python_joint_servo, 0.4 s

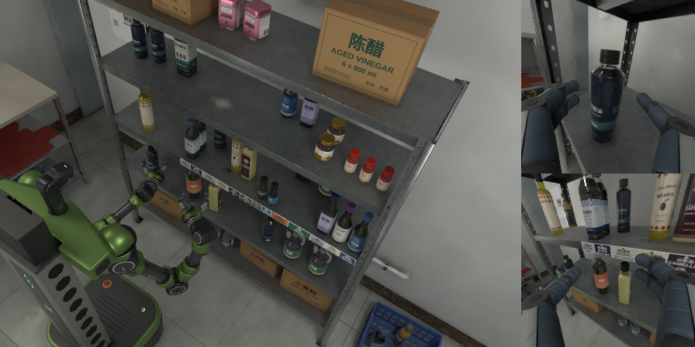R joints 38 24 138 106 -100 75, 500 -249 976, 86 51 -9, 51 -86 1, 76, tips 0 -47 145, 12 46 147, -12 46 147. L joints -16 11 100 -53 -32 138, 704 219 737, 66 75 0, 75 -66 0, 82, tips 0 50 146, 12 -49 147, -12 -49 147. Torso joints 272. Base. Camera -388 -1023 2442, 60 31 -74, 53 -84 8
right.servo_j([0.656, 0.413, 2.402, 1.851, -1.741, 1.309])
right.gripper.move(0.076)
right.move_thumb(0.000, -0.047, 0.145)
right.move_index(0.012, 0.046, 0.147)
right.move_middle(-0.012, 0.046, 0.147)
left.servo_j([-0.283, 0.186, 1.747, -0.917, -0.560, 2.407])
left.gripper.move(0.082)
left.move_thumb(0.000, 0.050, 0.146)
left.move_index(0.012, -0.049, 0.147)
left.move_middle(-0.012, -0.049, 0.147)
torso.move(0.272)
base.move(0.000, 0.000, 0.000)

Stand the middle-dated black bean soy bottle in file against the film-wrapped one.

right.move_thumb(0.000, -0.048, 0.146)
right.move_index(0.012, 0.047, 0.146)
right.move_middle(-0.012, 0.047, 0.147)
left.servo_j([-0.202, 0.227, 1.694, -0.807, -0.489, 2.316])
